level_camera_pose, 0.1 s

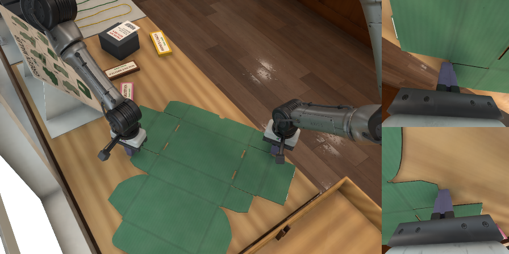R -172 845 537, -1 100 0, -91 -1 42, 0. L 291 846 548, 0 100 1, -91 0 42, 0. Base. Camera 858, 2 80 60, 100 -2 0
R457711384499600500409499542000 L573711387500600501409500542000 B500500500

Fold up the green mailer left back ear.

R454711377499600500406499534000 L569711391500600500406500534000
